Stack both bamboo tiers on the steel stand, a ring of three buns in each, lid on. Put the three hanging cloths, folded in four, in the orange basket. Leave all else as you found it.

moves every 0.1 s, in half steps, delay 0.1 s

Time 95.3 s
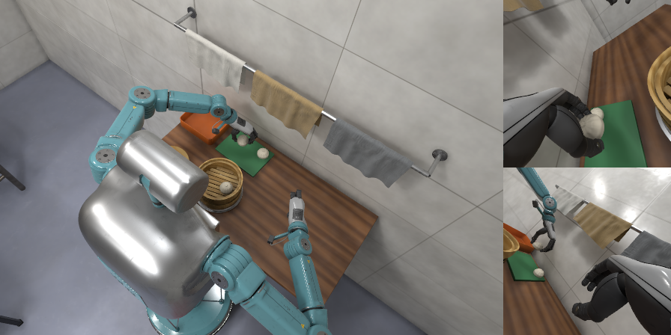C560 R558792379508581558511441580036t515522624i521572626m504572626e559758260 L509809455500600500401500514044t515484624i521425625m504425625e417746454

L462480442498522500500
L465486446498524500500
L465492450500526500500
L465496450500528502500
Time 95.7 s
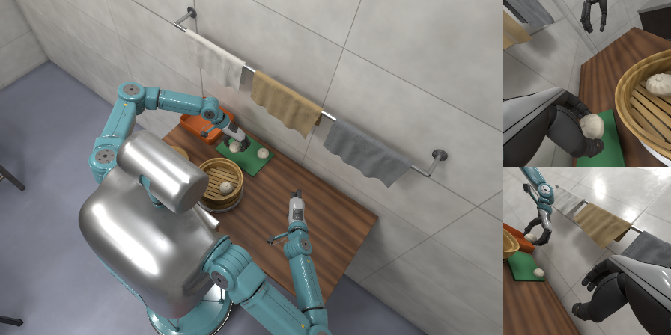C560 R558792379508581558511441580036t515522624i521572626m504572626e559758260 L501806444501600501405500531044t515484624i521425625m504425625e409744454

L465496450498530502500
L465496448498532500500
L465496448500532500500
L465496446500530500500e486496499
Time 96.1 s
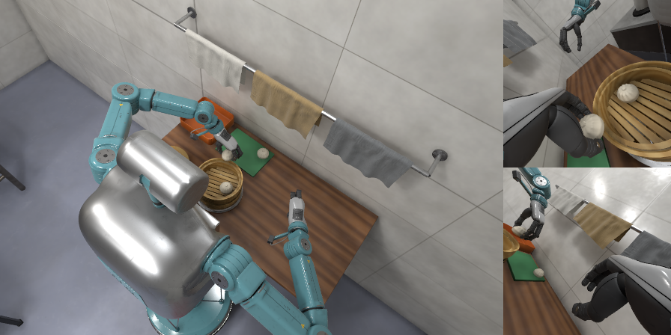C560 R558792379508581558511441580036t515522624i521572626m504572626e559758260 L495805434500600500413500550044t515484624i521425625m504425625e405745454

L465496448498530500500e488496499
L465498448498530502500e490500499
L465500448500530502500e492500500
L465500448500530500500
